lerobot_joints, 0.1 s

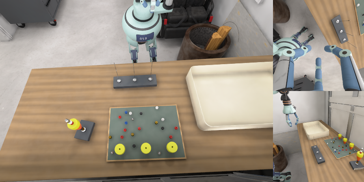R joints 8 -11 95 1 86 60, 343 -40 343, 0 0 -100, 38 -93 0, 41, tips 0 -31 147, 23 14 147, -23 14 147. Torso joints 206. Base. Camera 919 -185 689, -46 4 -89, 16 99 -4
{"j1.pos": 7.5, "j2.pos": -10.5, "j3.pos": 94.9, "j4.pos": 1.3, "j5.pos": 85.7, "j6.pos": 60.2, "grip.pos": 29, "thumb_x.pos": 0.0, "thumb_y.pos": -31.2, "thumb_z.pos": 146.7, "index_x.pos": 23.4, "index_y.pos": 13.7, "index_z.pos": 146.9, "middle_x.pos": -23.5, "middle_y.pos": 13.6, "middle_z.pos": 146.9, "t1.pos": 205.9, "forward.pos": 0.0, "left.pos": 0.0, "turn_left.pos": 0.0}

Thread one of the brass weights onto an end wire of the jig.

{"j1.pos": 7.5, "j2.pos": -10.5, "j3.pos": 95.0, "j4.pos": 1.3, "j5.pos": 85.6, "j6.pos": 60.1, "grip.pos": 25, "thumb_x.pos": 0.0, "thumb_y.pos": -26.2, "thumb_z.pos": 146.7, "index_x.pos": 22.4, "index_y.pos": 12.7, "index_z.pos": 146.9, "middle_x.pos": -22.5, "middle_y.pos": 12.6, "middle_z.pos": 146.9, "t1.pos": 205.9, "forward.pos": 0.0, "left.pos": 0.0, "turn_left.pos": 0.0}
